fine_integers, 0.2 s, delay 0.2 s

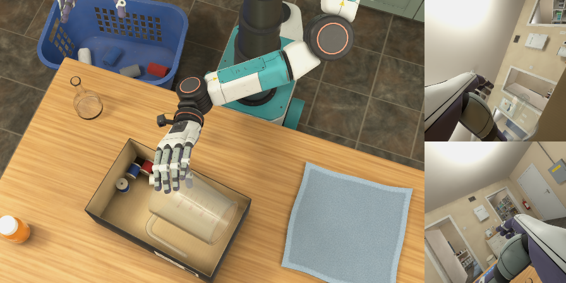R 463 -252 326, 86 50 -12, 51 -81 30, 93, tips 15 -10 122, 21 103 119, 4 105 123, -13 105 119, -28 101 98. L 719 16 194, 85 41 -31, -44 26 -86, 93, tips 17 18 120, 22 -107 116, 4 -102 123, -12 -96 120, -28 -97 101. Camera 988 205 1236, -34 -13 -93, -34 94 -1
46319,-25210,32574,-20614,-9080,-19788,9310,1483,-972,12204,2127,10338,11906,394,10507,12291,-1255,10536,11947,-2837,10149,9843,71875,1615,19384,-13605,13492,-4595,9310,1680,1822,11959,2190,-10700,11646,428,-10205,12293,-1211,-9630,11998,-2779,-9658,10108

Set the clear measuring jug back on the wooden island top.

46194,-25267,32666,-20618,-9070,-19821,9310,1481,-970,12204,2128,10337,11907,393,10506,12291,-1256,10535,11947,-2837,10148,9843,70673,2909,22660,-17725,14185,-6931,9310,1026,217,12259,2210,-9540,11964,519,-7771,12268,-1161,-8966,12090,-2766,-9677,10146
